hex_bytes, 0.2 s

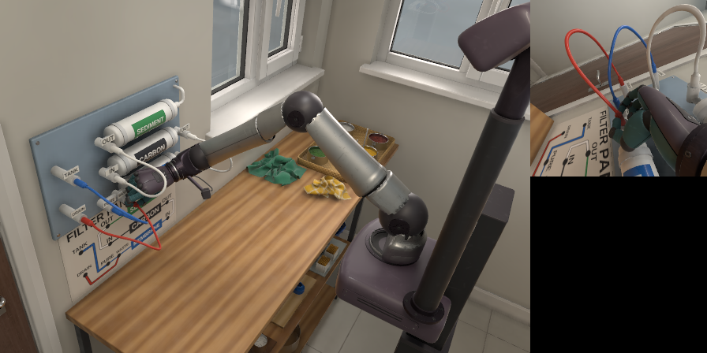R -296 790 963, -69 71 -11, -39 -50 -78, 2, tips 20 34 105, 19 57 108, 7 45 63, -10 43 56, -22 41 51. Camera 1108, 5 57 82, 100 -9 0

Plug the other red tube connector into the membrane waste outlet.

7E381880C800800801FFC7F5804810800800800800800800800800800800800800
